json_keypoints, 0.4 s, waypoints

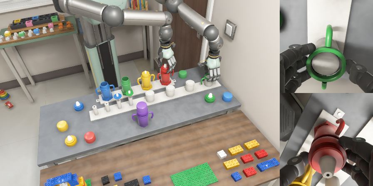R 495 127 128, 1 -1 -100, 96 27 1, 52, tips 0 -34 145, 23 27 146, 0 36 147, -23 29 146. L 692 313 72, -1 0 -100, -93 36 1, 53, tips 0 36 144, 23 -25 146, 0 -35 147, -23 -28 146. Base. Camera 1294 -616 933, -61 41 -68, 61 79 -7
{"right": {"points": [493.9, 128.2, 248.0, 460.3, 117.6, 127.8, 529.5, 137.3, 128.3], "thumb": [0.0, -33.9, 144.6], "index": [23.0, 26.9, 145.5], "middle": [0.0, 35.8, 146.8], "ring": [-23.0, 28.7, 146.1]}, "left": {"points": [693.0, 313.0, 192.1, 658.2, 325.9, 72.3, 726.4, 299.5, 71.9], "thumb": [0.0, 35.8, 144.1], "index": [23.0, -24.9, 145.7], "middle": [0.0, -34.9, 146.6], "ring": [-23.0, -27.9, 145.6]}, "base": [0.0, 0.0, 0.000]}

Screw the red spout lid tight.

{"right": {"points": [495.1, 128.5, 247.4, 462.9, 112.0, 127.1, 529.5, 145.3, 127.7], "thumb": [0.0, -34.7, 144.6], "index": [23.0, 27.9, 145.6], "middle": [0.0, 36.8, 146.8], "ring": [-23.0, 30.8, 146.2]}, "left": {"points": [693.6, 312.7, 191.9, 665.5, 323.0, 72.1, 720.2, 301.9, 71.8], "thumb": [0.0, -10.4, 124.0], "index": [23.0, -2.8, 138.4], "middle": [0.0, -0.5, 136.4], "ring": [-23.0, 0.8, 134.0]}}
